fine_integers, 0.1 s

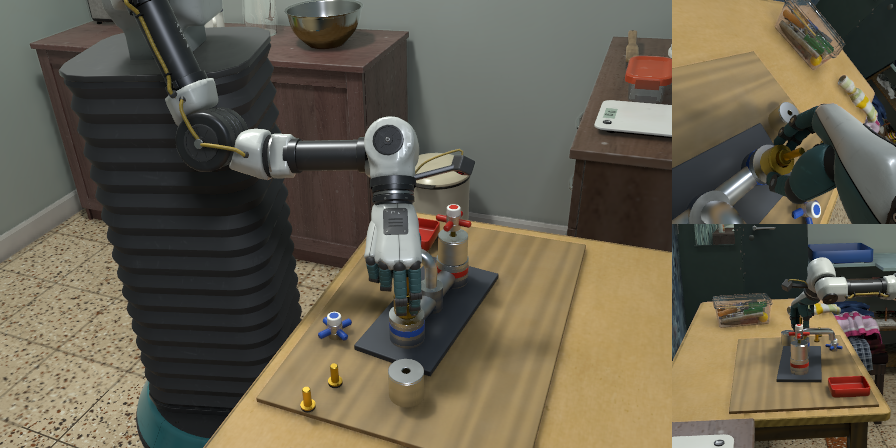R 455 -455 92, 0 0 -100, 9 -100 0, 30, tips 15 24 124, 24 69 126, 6 69 126, -10 40 58, -21 40 52. Base. Camera 512 -1253 682, -16 85 -50, 99 15 -7
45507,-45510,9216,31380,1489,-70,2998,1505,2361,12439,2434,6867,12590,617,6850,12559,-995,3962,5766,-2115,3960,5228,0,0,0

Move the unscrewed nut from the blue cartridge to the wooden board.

45486,-45581,9322,30264,8521,-19,1528,1610,3702,12150,2294,5996,12384,607,6196,12356,-1033,3983,5717,-2111,4057,5140,-9,-18,0
